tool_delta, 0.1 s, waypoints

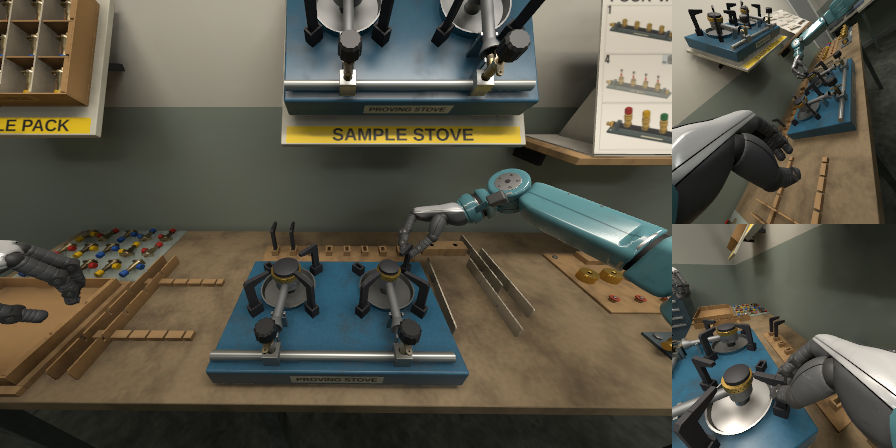R 162 317 388, -50 75 -43, -68 -3 74, 4, tips 15 37 124, 21 55 126, 4 56 126. L -385 256 197, 20 97 17, -72 26 -65, 22, tips 15 -28 124, 21 -65 125, 5 -65 125. Base. Head 0 33. Camera 438, 0 54 84, 100 0 0

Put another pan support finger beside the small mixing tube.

R506500494500500500502t500498500i500502500m500502500 L493469493499501479505t500503500i500498500m499497500 B500501500 E499500
